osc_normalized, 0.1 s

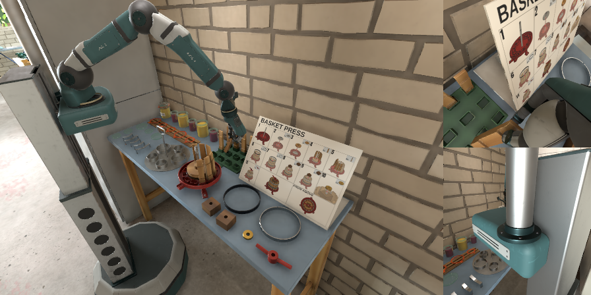R 564 -260 1002, -7 51 -86, 31 -81 -50, 0, tips 15 35 124, 16 55 126, 6 43 72. Base. Camera 125 -1022 1535, 37 75 -55, 87 -49 -7

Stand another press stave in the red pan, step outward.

[-0.033, -0.005, 0.008, 0.051, 0.062, -0.207, 1.00, 0.000, 0.000, 0.000, 0.000, 0.000, 0.000, 0.000, 0.000, 0.000, 0.000, 0.000, 0.000]
